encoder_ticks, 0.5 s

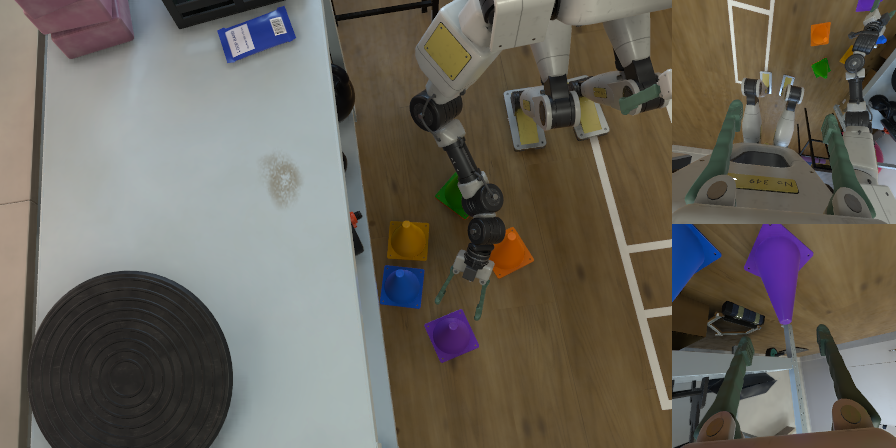R joints 46 25 -32 75 29 -40 48, 633 -461 228, 59 -39 -70, 55 84 -1, 100. L joints 170 -1 -84 99 -84 50 -164, 421 -40 855, -28 -1 -96, 0 -100 1, 124. Torso joints 96. Camera 1000 -606 2087, -34 -8 -94, 15 98 -14
2572,2331,1684,2898,2378,1587,2591,100,3979,2040,1096,3177,1095,2616,183,124,96

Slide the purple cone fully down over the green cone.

2602,2313,1695,2835,2348,1615,2604,100,3979,2039,1095,3176,1095,2616,181,124,96
